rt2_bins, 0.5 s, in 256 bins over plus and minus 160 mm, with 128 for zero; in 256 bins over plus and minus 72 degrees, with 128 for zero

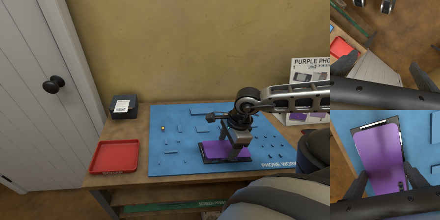R 236 -412 45, 0 0 -100, 84 -54 0, 75. L 300 150 305, 0 0 -100, 0 100 0, 110. Base. Head -35 39. Camera 110 -49 477, 63 -44 -64, -57 -82 0

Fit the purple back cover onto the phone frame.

0 127 127 116 128 128 128 94 128 128 128 128 128 128 0 128 128 128 128 128
